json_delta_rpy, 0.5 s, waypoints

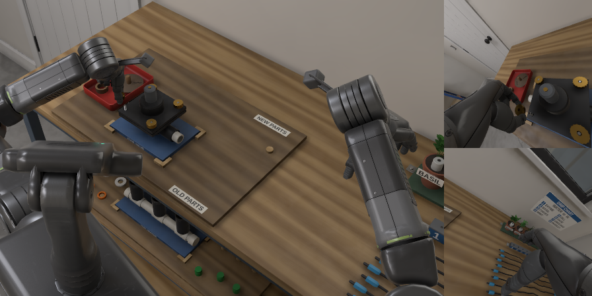R 543 -99 330, 0 0 -100, 100 0 0, 96, tips 15 -12 123, 21 106 124, 4 106 125, -13 107 122, -28 104 102. L 390 537 138, 0 1 -100, -57 -82 0, 9, tips 15 -30 124, 16 -63 125, 7 -45 63, -10 -41 57, -22 -41 51. Base. Camera -89 -452 1061, 44 53 -72, 77 -64 0

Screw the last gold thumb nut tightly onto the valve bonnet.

{"right": {"position": {"x": -0.4, "y": 0.6, "z": 0.3}}, "left": {"position": {"x": 4.2, "y": -11.0, "z": 6.1}, "rotation": {"roll": -0.4, "pitch": -0.1, "yaw": -0.1}, "grip": 0.00, "thumb": {"thumb_x": 1.1, "thumb_y": -13.3, "thumb_z": -3.5}, "index": {"index_x": 1.7, "index_y": 13.3, "index_z": -3.7}, "middle": {"middle_x": 0.0, "middle_y": 0.0, "middle_z": -0.1}, "ring": {"ring_x": 0.1, "ring_y": -1.9, "ring_z": -0.9}, "little": {"little_x": 0.0, "little_y": -0.9, "little_z": 0.0}}}
